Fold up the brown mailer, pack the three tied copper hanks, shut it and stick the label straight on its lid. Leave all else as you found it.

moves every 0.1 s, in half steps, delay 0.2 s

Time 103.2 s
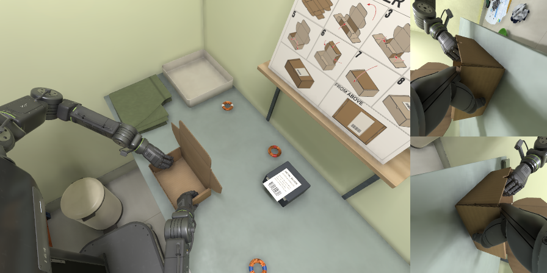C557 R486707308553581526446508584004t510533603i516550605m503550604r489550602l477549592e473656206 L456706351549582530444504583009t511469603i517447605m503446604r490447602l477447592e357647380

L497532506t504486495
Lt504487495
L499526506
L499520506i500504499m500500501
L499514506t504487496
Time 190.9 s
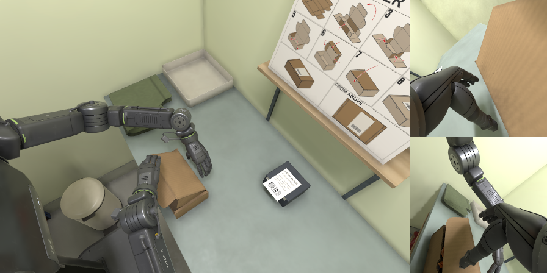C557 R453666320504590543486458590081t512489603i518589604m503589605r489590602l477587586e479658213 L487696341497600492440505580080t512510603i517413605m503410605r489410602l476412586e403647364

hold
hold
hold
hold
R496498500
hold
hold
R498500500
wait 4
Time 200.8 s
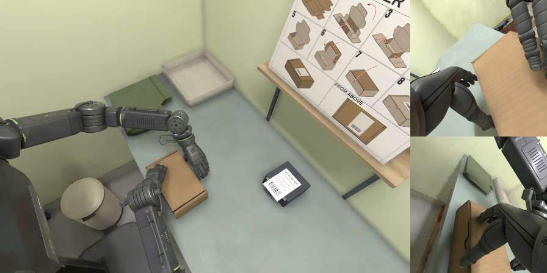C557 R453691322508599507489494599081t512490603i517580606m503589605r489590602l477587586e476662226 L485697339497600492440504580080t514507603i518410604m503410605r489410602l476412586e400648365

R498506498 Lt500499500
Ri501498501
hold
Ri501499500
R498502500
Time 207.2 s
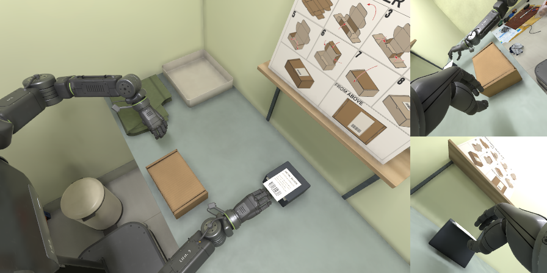C557 R544690309572553544545415528030t513518604i517561605m503561605r489561602l477563592e450679229 L449676366501600498430502572017t513475604i518446605m503446605r489445603l477444592e360634384

L500500496
hold
hold
L500498498
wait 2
R515506511
R532512523
R544516528
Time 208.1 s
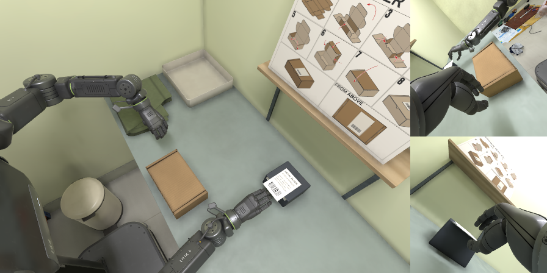C557 R544690309572553544545415528030t513518604i517561605m503561605r489561602l477563592e451678229 L449676365501600498430502572017t513475604i518446605m503446605r489445603l477444592e361635384

R544512524
R540506522
R534502519
R523500512
hold
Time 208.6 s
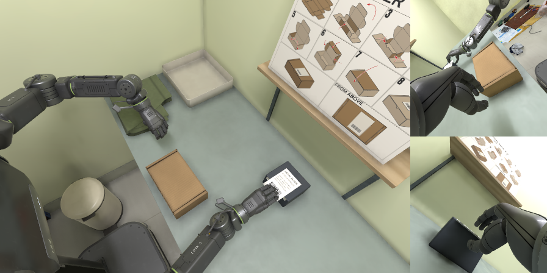C557 R553693314572553544545415528030t513518604i517561605m503561605r489561602l477563592e463672234 L449676365501600499430502572017t513475604i518446605m503446605r489445603l477444592e360635384

hold
Rt500503500i500497500m500497500r500497500l500499500
Rt500505500i500495500m500495500r500495500l500497500
Ri500495500m500495500r500495500
Rt500504500i500495500m500495500r500495500l500496500
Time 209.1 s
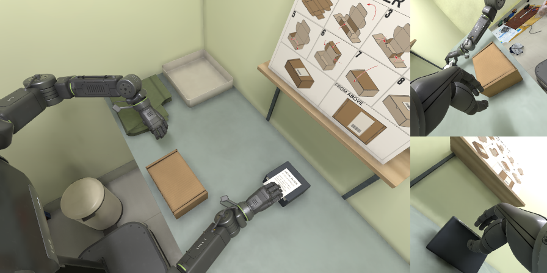C557 R555693316572553544545415528028t513519604i517559605m503559605r489560602l477563592e464671236 L449676365501600498430502572017t513475604i518446605m503446605r489445603l477444592e360635384

Rt500504500i500495500m500495500r500495500l500495500
Rt500504500i500495500m500495500r500495500
Rt500504500i500495500m500495500r500495500l500494500
Rt500504500i500494500m500495500r500495500l500494499
Rt500504500i500494500m500495500r500495500l500494499
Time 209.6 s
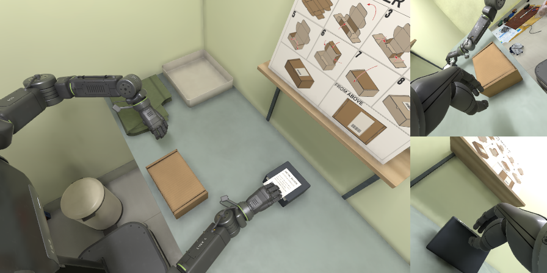C557 R555693316572553544545415528013t513525604i517551605m503551605r489552602l477556592e464671236 L449676365501600498430502572017t513475604i518446605m503446605r489445603l477444592e360635384

Rt500504500i500494500m500495500r500494500l500494500
Rt500504500i500498500m500494500r500494500
Rt500504500i500500499m500500499l501495500
Rt500506500m500500499l501496500
Rt500505498i500495498m500496498l500493500
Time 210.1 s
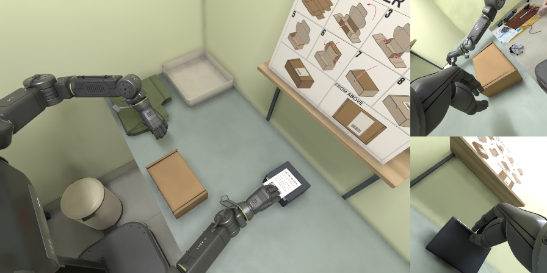C557 R555693316572553544545415528004t513529605i517546606m503546607r489544603l476548592e464671236 L449676365501600498430502572017t513475604i518446605m503446605r489445603l477444592e360635384

Rt501508497i500492498m500494499r501497499
Rr501496498
Rt501508497
Rt501509497m501495498
Rt501510497i499494498r500498499
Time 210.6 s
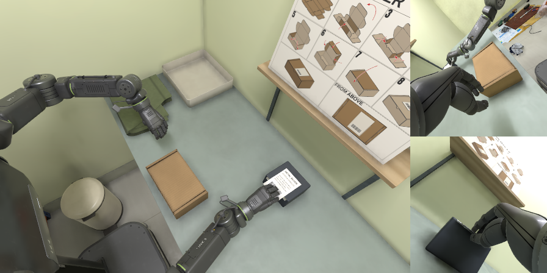C557 R555692316573553544545415528001t513531604i518544605m503545606r490543602l476540592e464671236 L449676365501600498430502572017t513475604i518446605m503446605r489445603l477444592e361635384

Rt501511497
Rt501511496i499493497m500494497
R496502498t501512496i499492497
R491498493t501513495i499491497m500493497r501497498
R481494486
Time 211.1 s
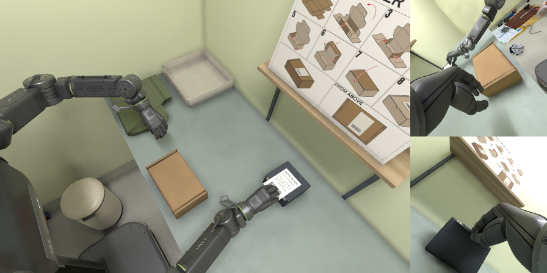C557 R555692316573552544544415528000t513533604i517544606m503545606r489543602l476540592e464671236 L449676365501600498430502572017t513475604i518446605m503446605r489445603l477444592e361635384

R472488481t502513494i500489495m501492496r501496498
R464478475t502514494i500488495r500497498
R460470472t502516493i499487494m502491495
R462464474t502518493i499488495m501493497e455524482
R464460477r501500500e460520476
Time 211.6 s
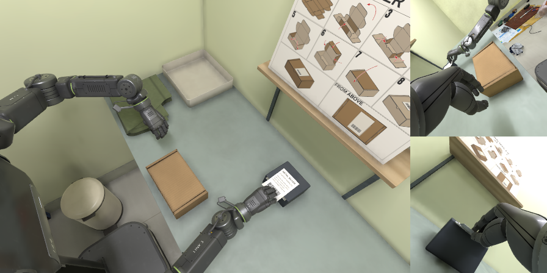C557 R551690313572553544545415528000t513534604i518543605m503543605r490542601l476540592e457675232 L449676365501600499430502572017t513475604i518446605m503446605r489445603l477444592e360635384

R466450475e471514471
R466438475e486508461
R470424477e511496449
R475416484i493488495m501493496e535484445
R467422491t504513494m501492496r500499499e535482451
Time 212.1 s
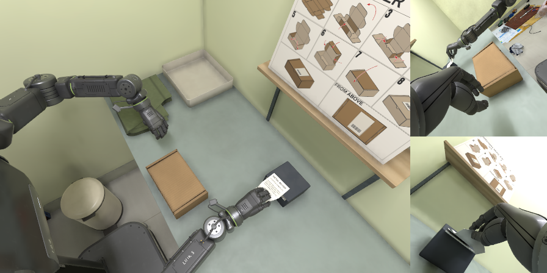C557 R543680308572553544545415528000t512535604i523541605m503543606r490542601l476540592e452678225 L449676365501600498430502572017t513475604i518446605m503446605r489445603l477444592e360635384

R444440501t504505498i496496498r499501500e513492463
R415464510500498500500m501491495e482506476
R392482516t505508497i497495498e457518488
R378494519502496500500t507511495
R374498519t508514494m501491495
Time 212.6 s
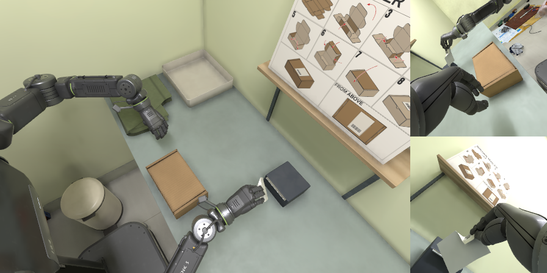C557 R532668308572553544545415528000t510538603i518537604m503543606r490542601l476540592e452677217 L450676365501600498430502572017t513475604i518446605m503446605r489445603l477444592e361635384

R372500520i498494497
R372502520500498500500t508515494i498492496m502488494
R372502520e423516507
R372502520500496498500e442510501
R372500520t512515493i501495497m501486492e458506496
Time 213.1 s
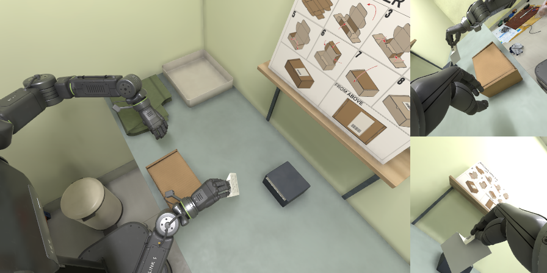C557 R505667313571553546545415529000t508539602i516538604m502543606r489542601l476540592e436682218 L449676365501600498430502572017t513475604i518446605m503446605r489445603l477444592e361635384

R372500520t514516493i501496499e476504498
R372502520e488502503
R372502520500496500500e485502509
R394502516i500494497e481502510
R435500510
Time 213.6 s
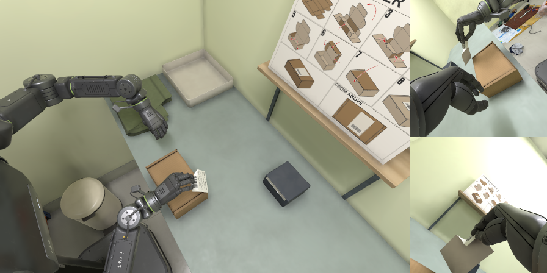C557 R478668318571553547544415529000t509539603i517537604m504544607r489542601l476540592e429683218 L449676365501600498430502572017t513475604i518446605m503446605r489445603l477444592e361635384

R472500503
Rt511514493i497492496m501485491
hold
hold
hold
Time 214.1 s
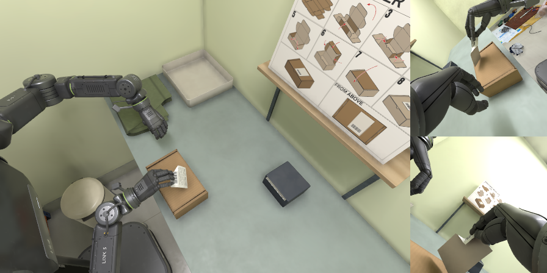C557 R467668321570553548543415530000t512540603i519537604m503543606r489542601l476540592e427684219 L449676365501600498430502572017t513475604i518446605m503446605r489445603l477444592e361635384

hold
hold
R500500496
hold
hold
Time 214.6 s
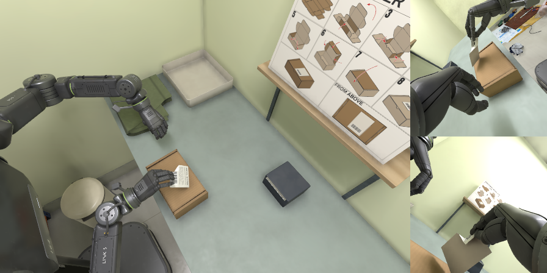C557 R467668321570553548543415530000t512539603i519537604m502542606r489542601l476540592e427684219 L449676365501600498430502572017t513475604i518446605m503446605r489445603l477444592e361635384

hold
R500492498
R500484498500498500500
R502484500496490498500i497490495m502486490
R502490500491480493500
R504496500485470489500
R504498500483466486500t511515493i498492496
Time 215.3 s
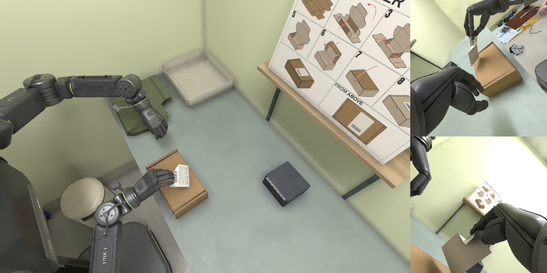C557 R467666321569553549542415533000t511539603i518538604m503542606r489542601l476540592e429683218 L449676366501600498430502572017t513475604i518446605m503446605r489445603l477444592e361635384

R504500500481464486500
R504500502481464486500
R504500502481464486500t510514493i496490494m501485490
R504500502481466486500
R506500503481466488500
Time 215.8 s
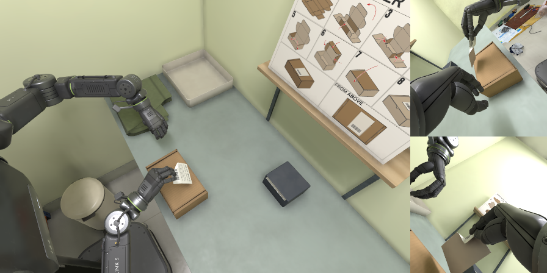C557 R468666322561554558523418552000t513540603i521537604m504542606r489542601l476540592e444679210 L449676365501600498430502572017t513475604i518446605m503446605r489445603l477444592e361635384

R506500503483466488500i498491496
R504500500489476493500
Ri499492496m502486491
hold
Rt513515493i500493497m502487492
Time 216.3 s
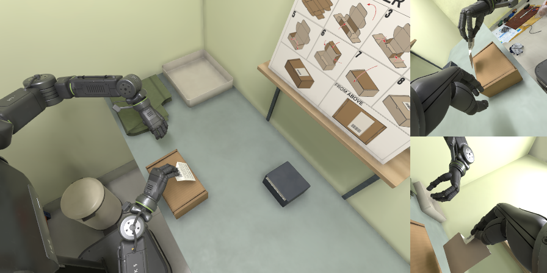C557 R469667323552557564504424565000t510539603i517538604m503542606r489542601l476540592e457673206 L449676365501600498430502572017t513475604i518446605m503446605r489445603l477444592e361635384

Rt512513495i501496498m502488493
Rt510510497i501497499
R498502498498496498500i499495498
R498506498496492498500t510510496m501487492
R496510496494490495500i499494498
